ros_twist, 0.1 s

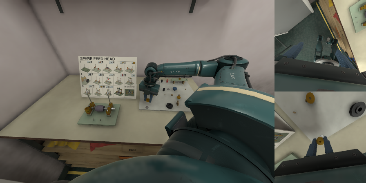R 358 -391 911, 0 0 -100, -92 -38 -1, 23. L 305 177 1165, 0 0 -100, 0 -100 0, 110. Base. Head -42 40. Camera 92 -57 1331, 57 -51 -64, -67 -74 0

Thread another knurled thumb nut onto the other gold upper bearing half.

right_twist: {linear: {x: 0.078, y: 0.208, z: 0.027}, angular: {x: 0.01, y: -0.02, z: 1.42}}
right_gripper: {position: 0.000}
left_twist: {linear: {x: 0.000, y: 0.000, z: 0.000}, angular: {x: 0.00, y: 0.00, z: 0.00}}
left_gripper: {position: 0.110}
cmd_vel: {linear: {x: 0.000, y: 0.000}, angular: {z: 0.00}}
head: {pan: 0.00, tilt: 0.00}
